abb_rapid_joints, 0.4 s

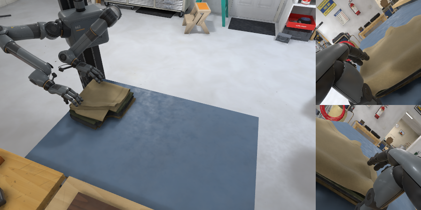R joints 32 104 -49 123 111 -7 -18, 563 -302 876, 34 24 -91, 76 51 41, 96, tips 17 -13 122, 29 106 123, 6 107 125, -18 107 121. L joints 116 1 -103 101 76 -106 153, 452 -137 878, 34 24 -91, -76 -50 -41, 96, tips 17 12 122, 29 -106 123, 6 -107 125, -18 -107 121. Torso joints 547. Base. Camera 1557 -397 1701, -59 40 -70, 56 83 0
T_ROB_R: MoveAbsJ [32.5,103.6,-49.5,122.8,111.0,-6.7,-18.5], vmax, fine, tool0;
T_ROB_R: g_MoveTo 96.0;
T_ROB_R: Set_thumb [16.9,-12.6,121.9];
T_ROB_R: Set_index [29.1,105.9,123.2];
T_ROB_R: Set_middle [5.6,106.8,124.8];
T_ROB_R: Set_ring [-18.0,106.8,121.4];
T_ROB_L: MoveAbsJ [116.2,1.3,-102.6,100.6,75.7,-105.8,153.1], vmax, fine, tool0;
T_ROB_L: g_MoveTo 96.0;
T_ROB_L: Set_thumb [17.1,12.4,122.0];
T_ROB_L: Set_index [29.1,-106.2,123.2];
T_ROB_L: Set_middle [5.6,-106.9,124.7];
T_ROB_L: Set_ring [-18.0,-107.1,121.0];
Set_torso [546.7];
Set_base [0.0,0.0,0.0];

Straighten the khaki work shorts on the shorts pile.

T_ROB_R: MoveAbsJ [35.8,106.1,-47.9,122.8,110.7,-14.5,-14.4], vmax, fine, tool0;
T_ROB_R: Set_thumb [17.0,-12.9,122.2];
T_ROB_R: Set_index [29.2,106.3,123.2];
T_ROB_R: Set_middle [5.6,107.6,125.0];
T_ROB_R: Set_ring [-18.0,107.0,121.3];
T_ROB_L: MoveAbsJ [120.6,5.5,-99.7,103.8,80.5,-102.2,151.0], vmax, fine, tool0;
T_ROB_L: g_MoveTo 95.9;
T_ROB_L: Set_thumb [16.9,12.6,122.3];
T_ROB_L: Set_index [29.3,-106.5,123.8];
T_ROB_L: Set_middle [5.6,-107.2,124.8];
T_ROB_L: Set_ring [-18.2,-106.8,120.7];
Set_torso [545.8];
